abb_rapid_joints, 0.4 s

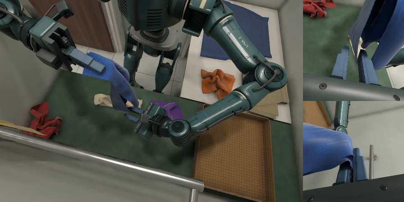R joints 134 28 -129 99 40 36 -13, 457 64 1256, 2 98 -21, 0 21 98, 2. L joints 87 55 -96 94 147 -57 -79, 471 124 1027, -7 -86 -50, -100 8 1, 18. Torso joints 413. Base. Camera 577 235 1530, -34 -11 -93, -41 91 5
T_ROB_R: MoveAbsJ [133.8,27.6,-128.6,98.7,39.9,36.0,-12.5], vmax, fine, tool0;
T_ROB_R: g_MoveTo 2.2;
T_ROB_L: MoveAbsJ [87.1,55.4,-96.0,93.8,146.9,-56.8,-78.9], vmax, fine, tool0;
T_ROB_L: g_MoveTo 18.0;
Set_torso [413.3];
Set_base [0.0,0.0,0.0];

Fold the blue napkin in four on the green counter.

T_ROB_R: MoveAbsJ [133.8,27.6,-128.6,98.8,39.9,36.0,-12.6], vmax, fine, tool0;
T_ROB_R: g_MoveTo 0.0;
T_ROB_L: g_MoveTo 0.0;
Set_base [0.1,0.0,0.0];
